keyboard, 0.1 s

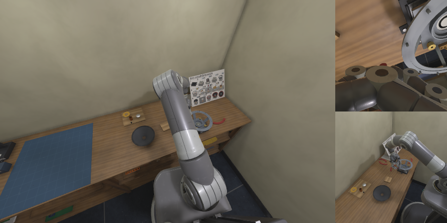R 138 731 558, 10 87 -48, 98 -18 -11, 7, tips 0 -26 166, 30 -54 61, 0 4 173, -30 -55 58. Base. Camera 864, 0 75 66, 100 0 0

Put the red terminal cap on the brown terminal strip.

> d23 r4 s3 k1 q3 x7
